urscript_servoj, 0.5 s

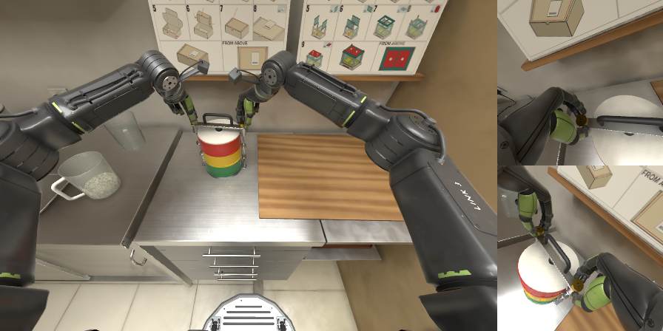R joints 91 15 -76 67 76 -66 34, 625 18 222, -8 18 -98, 92 38 0, 22, tips 14 27 124, 24 64 125, 6 64 125, -10 40 66, -21 39 59. L joints 94 36 -82 81 61 -78 72, 645 195 225, 7 -18 -98, -92 -39 0, 21, tips 15 -28 125, 24 -64 125, 7 -65 125, -9 -40 66, -21 -39 60. Torso joints 447. Base. Head 0 46. Camera 106 1 547, 69 0 -72, 0 -100 0
servoj([1.5942, 0.2607, -1.3317, 1.1682, 1.3198, -1.1553, 0.5933]) # right
rq_move(196) # right
set_thumb([0.014, 0.027, 0.124]) # right
set_index([0.024, 0.064, 0.125]) # right
set_middle([0.006, 0.064, 0.125]) # right
set_ring([-0.010, 0.040, 0.066]) # right
set_little([-0.021, 0.039, 0.059]) # right
servoj([1.6483, 0.6314, -1.4284, 1.4082, 1.0660, -1.3572, 1.2569]) # left
rq_move(199) # left
set_thumb([0.015, -0.028, 0.125]) # left
set_index([0.024, -0.064, 0.125]) # left
set_middle([0.007, -0.065, 0.125]) # left
set_ring([-0.009, -0.040, 0.066]) # left
set_little([-0.021, -0.039, 0.060]) # left
set_torso([0.447])
set_base([0.000, 0.000, 0.0000])
set_head([0.0004, 0.7999])

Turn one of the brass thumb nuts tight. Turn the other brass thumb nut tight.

servoj([1.6218, 0.1969, -1.3900, 1.2719, 1.0125, -1.3839, 1.2975]) # right
rq_move(253) # right
set_thumb([0.020, 0.068, 0.105]) # right
set_index([0.020, 0.042, 0.116]) # right
set_middle([0.005, 0.042, 0.115]) # right
set_ring([-0.010, 0.041, 0.061]) # right
set_little([-0.020, 0.041, 0.055]) # right
servoj([1.5850, 0.6846, -1.3270, 1.2954, 1.3669, -1.1617, 0.5409]) # left
rq_move(253) # left
set_thumb([0.018, -0.059, 0.113]) # left
set_index([0.021, -0.050, 0.120]) # left
set_middle([0.006, -0.050, 0.119]) # left
set_ring([-0.009, -0.040, 0.062]) # left
set_little([-0.020, -0.040, 0.055]) # left
set_torso([0.449])
set_base([0.000, 0.000, 0.0001])
